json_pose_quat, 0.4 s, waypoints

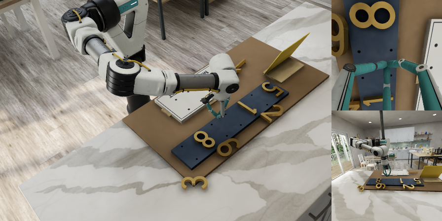R 480 80 92, -13 8 -99, -84 52 15, 0, tips 0 -5 200, 5 3 200, -5 3 200. Base. Camera 1175 -668 1177, -57 40 -71, 65 75 -10
{"arm": {"position": [0.480, 0.080, 0.092], "rotation": [0.038, 0.484, -0.872, -0.065], "gripper": 0.000, "thumb": [0.000, -0.005, 0.200], "index": [0.005, 0.003, 0.200], "middle": [-0.005, 0.003, 0.200]}, "base": [0.000, 0.000, 0.000]}

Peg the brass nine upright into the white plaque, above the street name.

{"arm": {"position": [0.544, 0.046, 0.086], "rotation": [0.123, 0.313, -0.938, -0.083], "gripper": 0.032, "thumb": [0.000, -0.023, 0.200], "index": [0.019, 0.011, 0.200], "middle": [-0.020, 0.012, 0.200]}}
